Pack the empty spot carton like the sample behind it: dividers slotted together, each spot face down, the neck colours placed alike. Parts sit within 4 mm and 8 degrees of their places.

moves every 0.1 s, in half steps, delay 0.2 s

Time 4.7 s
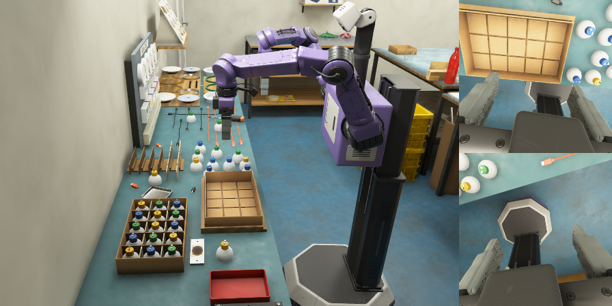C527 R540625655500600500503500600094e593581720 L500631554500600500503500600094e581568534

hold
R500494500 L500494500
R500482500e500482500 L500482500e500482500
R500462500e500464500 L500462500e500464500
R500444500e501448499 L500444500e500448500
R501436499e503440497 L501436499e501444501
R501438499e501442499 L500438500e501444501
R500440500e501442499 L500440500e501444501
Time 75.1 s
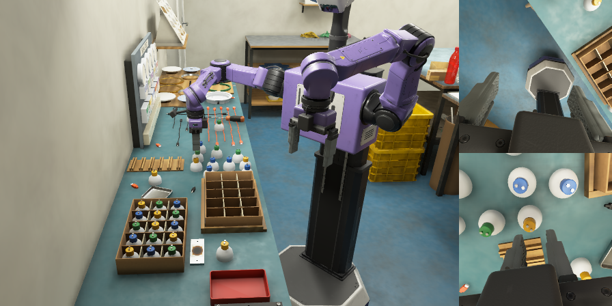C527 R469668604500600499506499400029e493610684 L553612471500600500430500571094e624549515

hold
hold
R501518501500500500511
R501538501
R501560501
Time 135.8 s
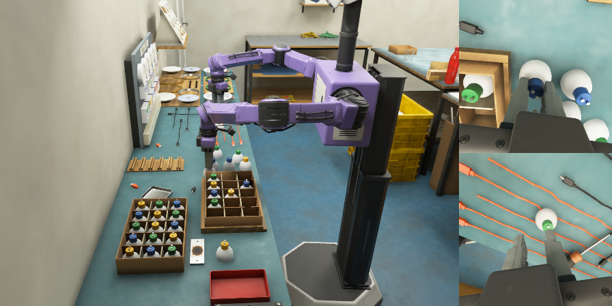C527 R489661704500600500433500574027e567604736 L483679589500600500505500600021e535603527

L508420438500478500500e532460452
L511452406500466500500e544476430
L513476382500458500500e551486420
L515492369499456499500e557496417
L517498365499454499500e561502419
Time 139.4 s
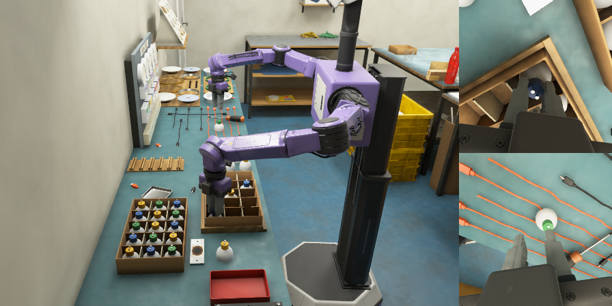C527 R489661704500600500433500574027e567604736 L491681510500600500421500562021e570605489

hold
hold
L500486500
L500462500
L502438517500504500500
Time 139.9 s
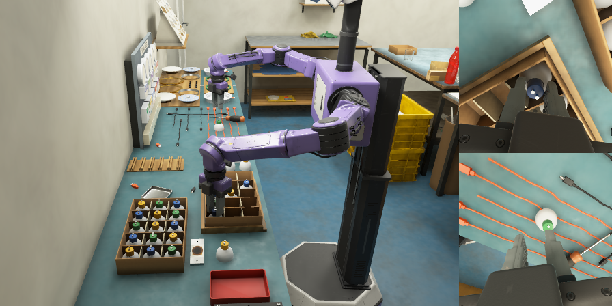C527 R489661704500600500433500574027e567604736 L491681510500600501421500562027e570605489

L505424547500510500500
L511432583500516500500
L512456614500522500500
L516480635499526499500e464482523
L518496644499530499500
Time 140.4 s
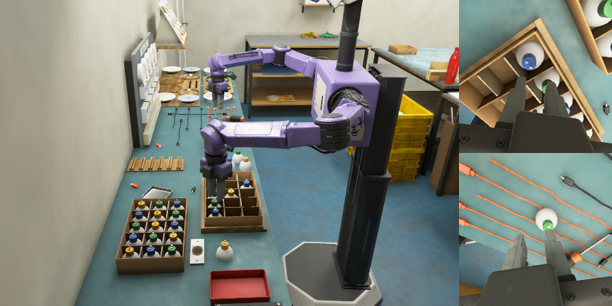C527 R489661704500600500433500574027e567604736 L492671516500600501424499565027e570602489

L518500647500530500500
L518502647500530500500
L518500647501530501500e440480550
L518500649500530500500e435484557
L518500649501532499500
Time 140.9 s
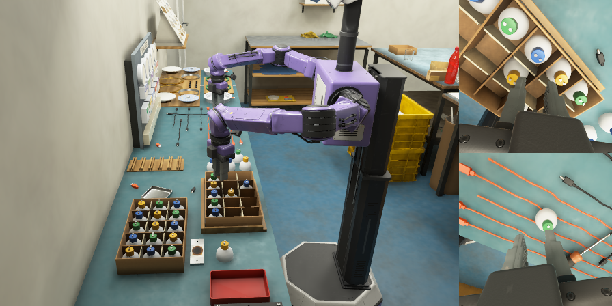C527 R489661704500600500433500574027e567604736 L495668547500600499440500580027e562597495

L518502649501530499500
L520502648503530500500e436486578
L520500648501530501500e437488588
L518500647501530501500e440492594
L517500645500530500500e444494601
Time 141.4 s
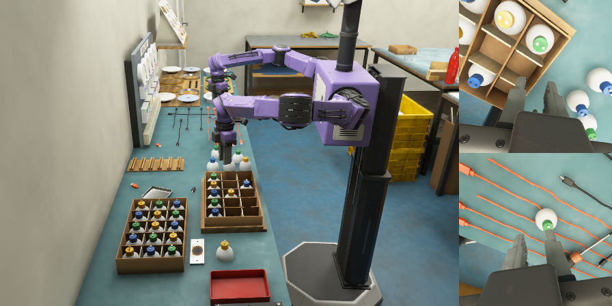C527 R489661704500600500433500574027e567604736 L499668577500600499458501591027e548593509

L517500634501528499500e452498596
L514502615503524500500e463502586
L511500583503518500500e476502560
L505500547e487502536
Le495502513
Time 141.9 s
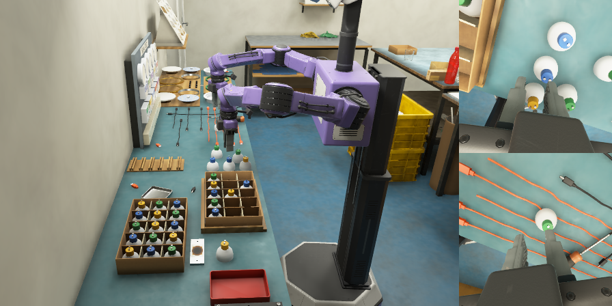C527 R489661704500600500433500574027e567604736 L502669603500600499476501597027e537592529

hold
L500500500
hold
L500502500500500500513
L500518500
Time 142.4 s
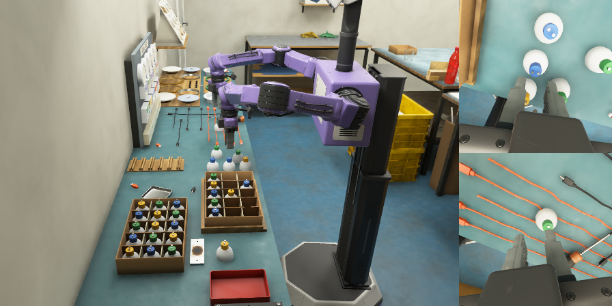C527 R489661704500600500433500574027e567604736 L503669607500600500479500598027e535592533

L500536500
L500558500
L500570500e490538507
L500568500e490538507
L500558500e491534508
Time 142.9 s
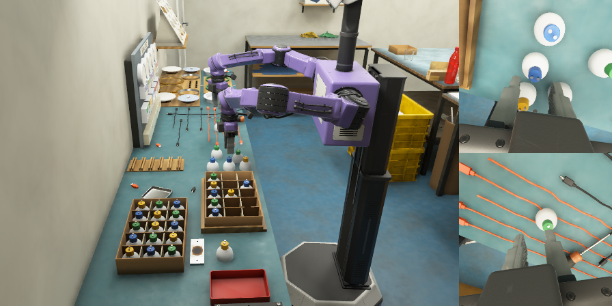C527 R489661704500600500433500574027e567604736 L503675608500600500479500598040e535594534

L500536500e496520504
Le499512499
hold
hold
hold
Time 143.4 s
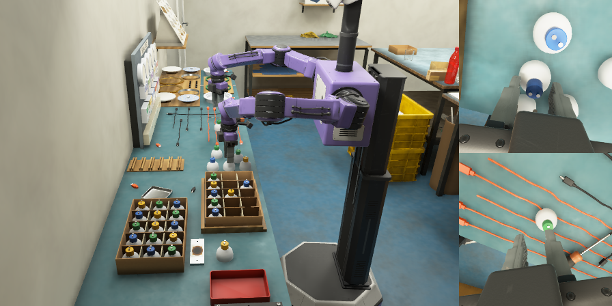C527 R489661704500600500433500574027e567604736 L502684608500600500479500598040e533600535

hold
L500500500499500501477
hold
hold
L501500499500500500500
L501488499
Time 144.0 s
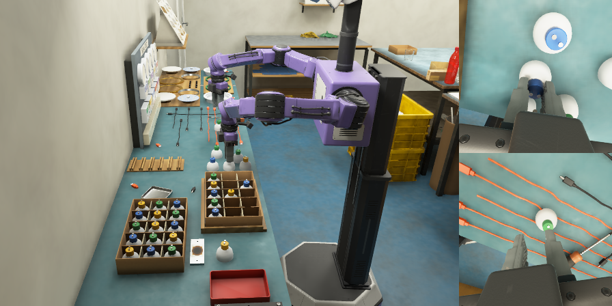C527 R489661704500600500433500574027e567604736 L503684608500600500479500598021e533600535

L501466499
L501434499
L500404497e515452486
L505396476e523452468
L514410441500502500500e534460439
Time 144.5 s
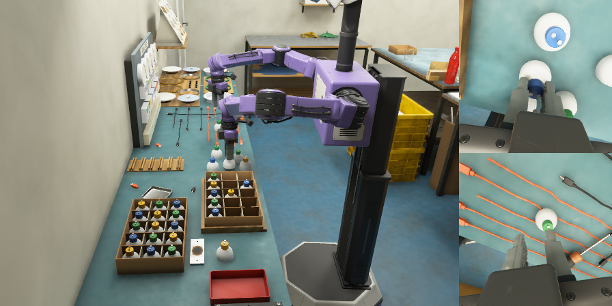C527 R489661704500600500433500574027e567604736 L503679607500600500479500598021e534597534

L519438406e545474413
L526466381499504499500e555490395
L528486368499504499500e564504389
L530496364499504499500e572514390
L528500362499504499500e581520393
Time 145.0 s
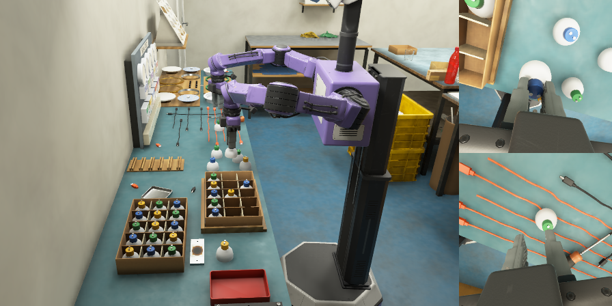C527 R489661704500600500433500574027e567604736 L505663596499600500480500598021e541590521

L530502361499504499500e589528396
L530502361499504499500e596534403
L530502361499504499500e603540411
L530502361499504499500
L531502363499504499500
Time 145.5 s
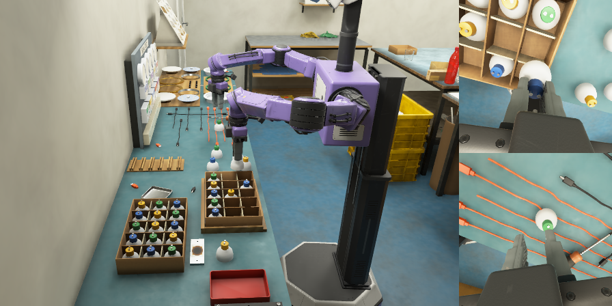C527 R489661704500600500433500574027e567604736 L510663568499600500483500599021e557594499

L531506363499504499500
L531512365499504499500
L528518377499504499500
L524522396
L516520426
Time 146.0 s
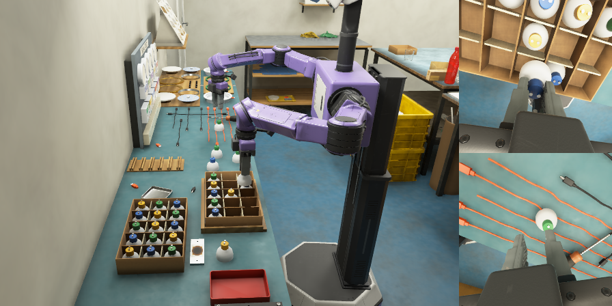C527 R489661704500600500433500574027e567604736 L516663541499600501486499599021e579604485

L510514458499502499500
hold
L502502493
hold
hold
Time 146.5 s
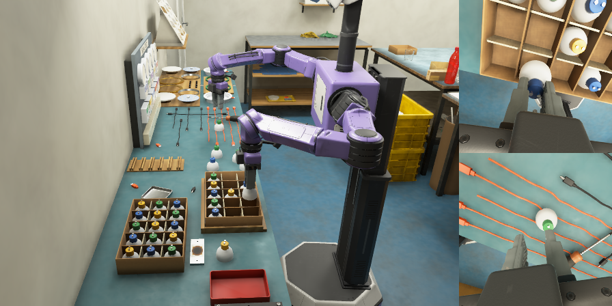C527 R489661704500600500433500574027e567604736 L519666527500600500488500599021e590610482

L501514499
L503528497
L503540497
L501544499
L500548500
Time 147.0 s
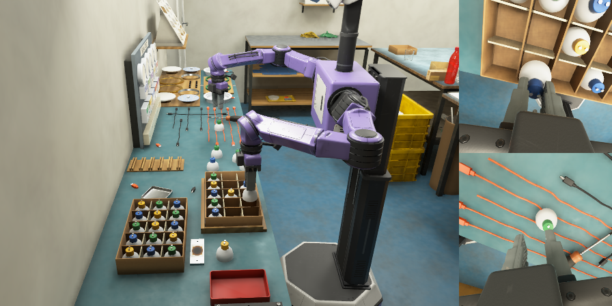C527 R489661704500600500433500574027e567604736 L519668526500600500488500599021e591611482

L499552501
L497548500
L500540500
L500526500
hold
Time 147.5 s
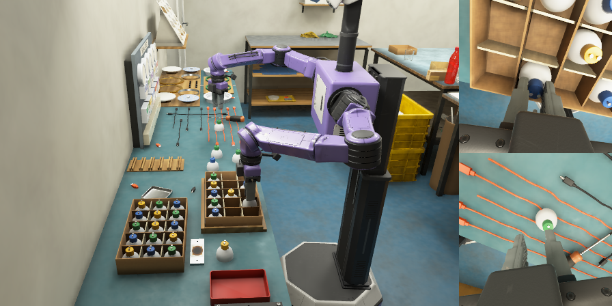C527 R489661704500600500433500574027e567604736 L519677526500600500488500599021e590611482

hold
hold
hold
L500500500500500500510
L500500500500500500506
hold
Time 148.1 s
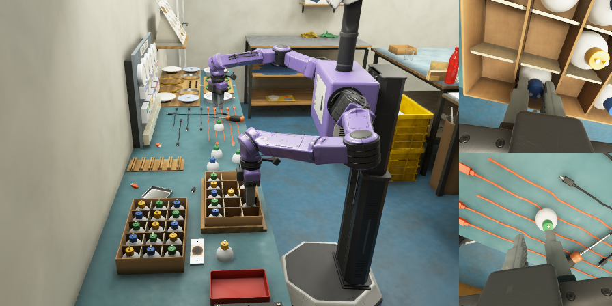C527 R489661704500600500433500574027e567604736 L519681526500600500488500599021e589611482

hold
L500488500
L500464500
L495440486
L486424464
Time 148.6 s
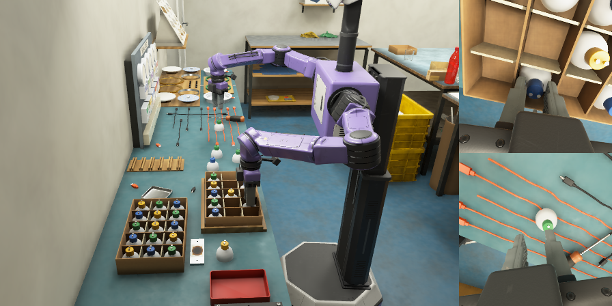C527 R489661704500600500433500574027e567604736 L519681526500600500488500599027e590611482

L476432433
L464456402
L457480382
L453494372
L451498371
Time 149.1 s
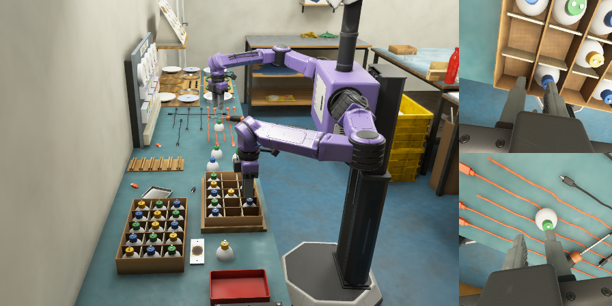C527 R489661704500600500433500574027e567604736 L516669517500600500488500599027e592612482

L451500371
L451500371
L453502369
L455500381
L463500398
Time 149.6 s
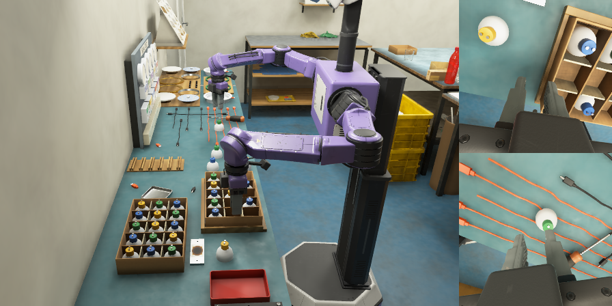C527 R489661704500600500433500574027e567604736 L506668492501600501488499599027e589610482

L473500427
L485500457497500503500
hold
hold
L499500499
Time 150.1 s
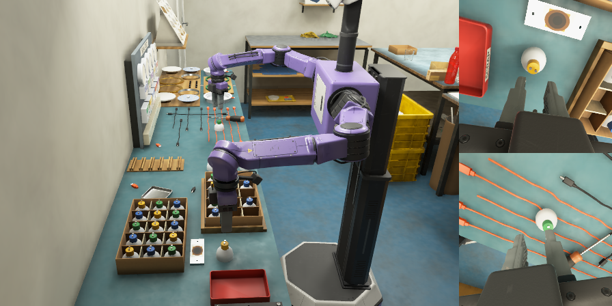C527 R489661704500600500433500574027e567604736 L499668473500600501488499599027e582606484

hold
L499504501500500500513
L499518501
L499538501
L500558500
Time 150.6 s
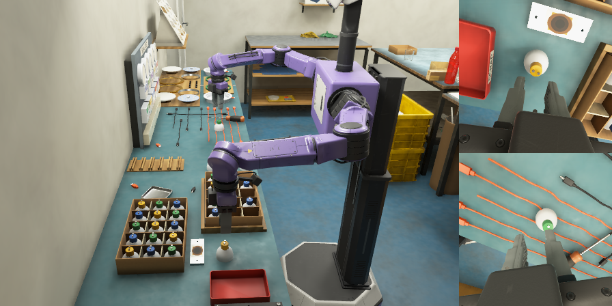C527 R489661704500600500433500574027e567604736 L499668472499600500488500599040e582606484

L500570500
L500568500
L500558500e490512501
L500538500e494512500
hold
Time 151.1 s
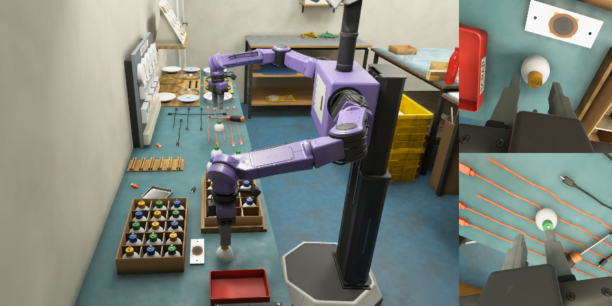C527 R489661704500600500433500574027e567604736 L499679472500600500488500599040e580607485

hold
hold
hold
hold
L500500500500500500477
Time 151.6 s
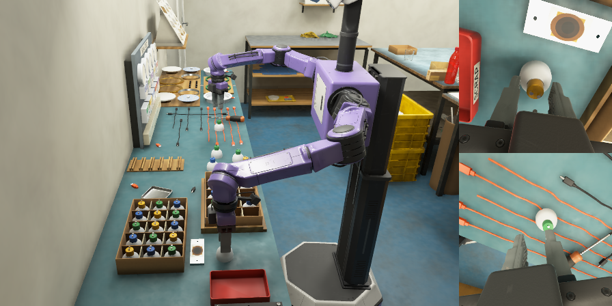C527 R489661704500600500433500574027e567604736 L499684472500600500488500599040e579609485

hold
hold
hold
L500488500
L500468500
L501438501
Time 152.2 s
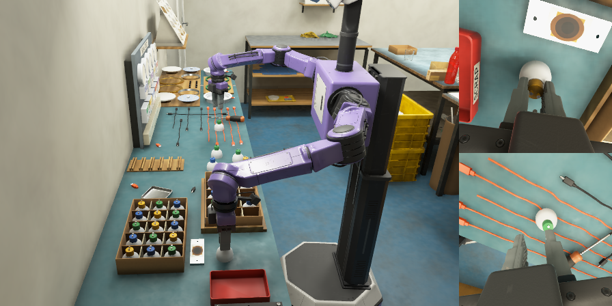C527 R489661704500600500433500574027e567604736 L499684472500600500488500599021e579609485

L503410503
L511400517500498500500
L524408543500492500500
L540432572499488499500
L551460594500484497500
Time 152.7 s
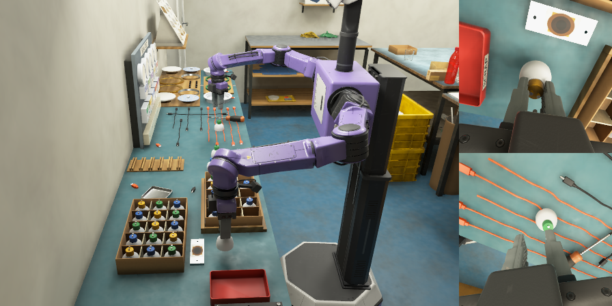C527 R489661704500600500433500574027e567604736 L499674472499600500488500599021e582607484

L559482609500482497500
L562496614501482499500
L563504616501482499500
L562512614501482499500
L557516606501482499500
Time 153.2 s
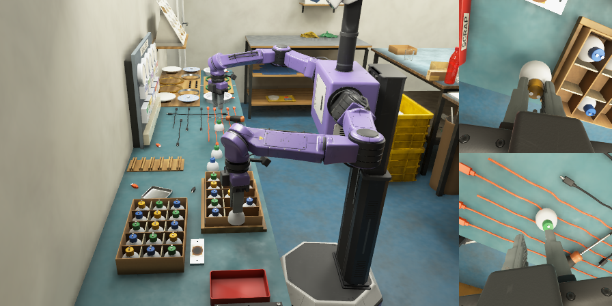C527 R489661704500600500433500574027e567604736 L507663488500600499479501598021e592611482

L549520588501484499500
L536518562
L520512536
hold
L503502506
